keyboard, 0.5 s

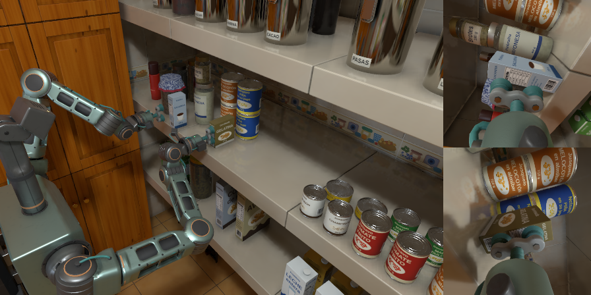R -26 654 1087, 78 -3 62, -2 -100 -2, 0. L -238 620 1203, 68 0 73, 0 100 -1, 40. Camera 1164, 1 55 84, 100 -2 0

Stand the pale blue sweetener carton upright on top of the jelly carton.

R> z40
